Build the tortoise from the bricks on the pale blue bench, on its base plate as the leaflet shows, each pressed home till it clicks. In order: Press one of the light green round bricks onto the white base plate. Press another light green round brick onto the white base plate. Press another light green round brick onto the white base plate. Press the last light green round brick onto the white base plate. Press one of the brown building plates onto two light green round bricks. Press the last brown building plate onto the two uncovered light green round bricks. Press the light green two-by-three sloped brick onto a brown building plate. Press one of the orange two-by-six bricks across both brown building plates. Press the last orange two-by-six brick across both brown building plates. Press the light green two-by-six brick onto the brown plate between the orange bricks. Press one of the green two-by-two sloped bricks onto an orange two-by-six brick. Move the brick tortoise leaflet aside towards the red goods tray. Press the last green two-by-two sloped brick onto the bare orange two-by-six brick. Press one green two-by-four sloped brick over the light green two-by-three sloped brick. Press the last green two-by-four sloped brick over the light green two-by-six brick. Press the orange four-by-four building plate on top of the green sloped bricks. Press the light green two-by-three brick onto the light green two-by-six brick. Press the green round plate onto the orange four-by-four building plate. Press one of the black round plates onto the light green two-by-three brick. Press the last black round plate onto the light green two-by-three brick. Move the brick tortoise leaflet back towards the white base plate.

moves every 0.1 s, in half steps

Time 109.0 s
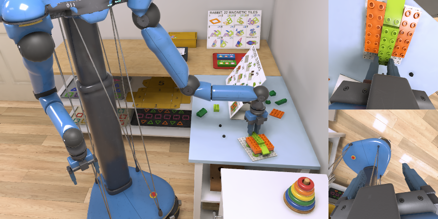C538 R407742442501600500417500444094e361669506 L603741501500600499403500476024e525676515

L499514499
L499500501501500501500
L497496509
L495496517
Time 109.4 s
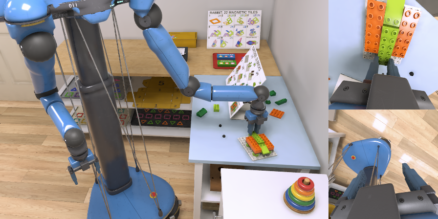C538 R408742442500600500417500444094e362669506 L603740502499600500403499476024e524676515

L491496527
L490498532
L492498526
L496500516500500500513
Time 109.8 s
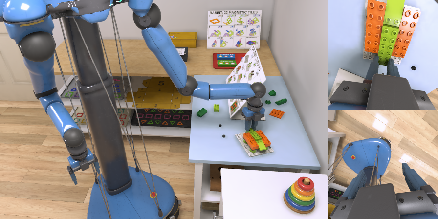C538 R407742442500600500417500444094e361669506 L601740508500600500403500476024e522677517

hold
L500500503
hold
hold
